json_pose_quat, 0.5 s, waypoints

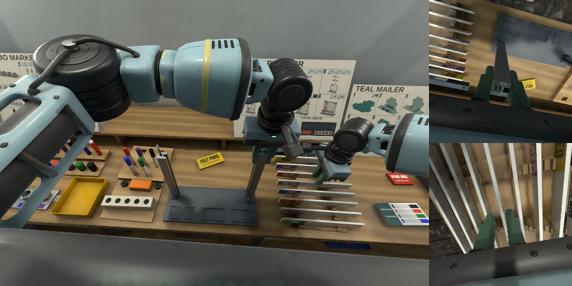R 448 -324 101, 0 0 -100, 100 1 0, 18. L 397 -97 259, 0 0 -100, -2 100 0, 24. Base. Head 4 48. Camera 111 5 627, 67 5 -74, 7 -100 0
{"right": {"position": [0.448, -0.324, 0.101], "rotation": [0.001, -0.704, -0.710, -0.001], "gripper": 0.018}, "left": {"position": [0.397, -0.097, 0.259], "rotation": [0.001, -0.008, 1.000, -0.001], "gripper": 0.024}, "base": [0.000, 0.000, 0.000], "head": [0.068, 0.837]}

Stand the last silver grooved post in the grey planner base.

{"right": {"position": [0.448, -0.324, 0.100]}, "left": {"position": [0.397, -0.097, 0.237], "gripper": 0.000}}
